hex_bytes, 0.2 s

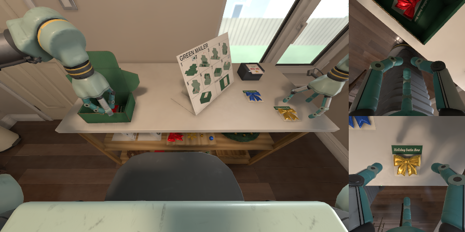R 609 403 384, 0 100 0, 87 0 -49, 114, tips 0 -65 146, 56 33 146, -56 33 147. L -251 328 289, 0 100 0, 34 0 94, 21, tips 0 19 147, 16 -9 146, -16 -9 146. Base. Head 0 52. Camera 489, 0 79 62, 100 0 0

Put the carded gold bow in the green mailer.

7F18049928017FD81B305800800800800800800800800800800800800800800800D9A800800800800800800800800800800800800800800
